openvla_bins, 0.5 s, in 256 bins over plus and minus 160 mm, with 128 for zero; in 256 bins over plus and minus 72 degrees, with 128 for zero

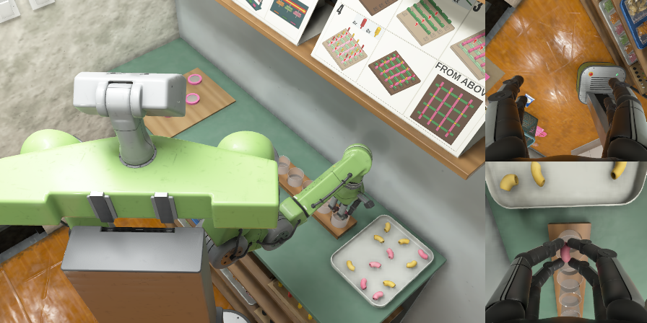R 320 154 1483, 2 63 78, -78 50 -38, 4, tips 19 -10 146, 18 10 146, -18 10 146, -18 -11 146. L -547 142 1524, 1 63 78, 100 1 -2, 126, tips 18 74 147, 18 -74 147, -18 -74 147, -18 74 147. Base. Camera 1333, -1 -63 -78

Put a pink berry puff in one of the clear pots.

128 128 128 128 128 128 37 128 121 128 128 137 128 128 136 128 128 119 129 128 128 128 128 128 128 255 128 128 128 128 128 128 128 128 128 128 128 128 128 128 128
